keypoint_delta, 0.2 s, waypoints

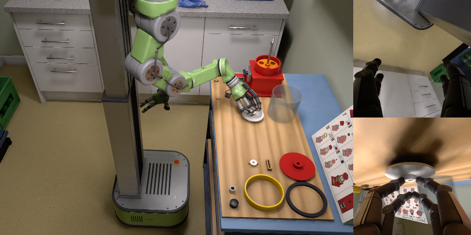R 375 1034 1116, 66 62 -42, 54 0 84, 20, tips 18 -21 147, 18 15 147, -18 5 146, -18 -6 146. L -119 1327 1450, -43 87 26, -82 -25 -51, 126, tips 18 74 147, 18 -74 147, -18 -74 147, -18 74 147. Base. Camera 1939, 1 70 71, 100 -1 0

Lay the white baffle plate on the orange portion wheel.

R500495500508501513491501487t500507498i500490497m500491496r500508497 L500500500500500500500500500 B500500500
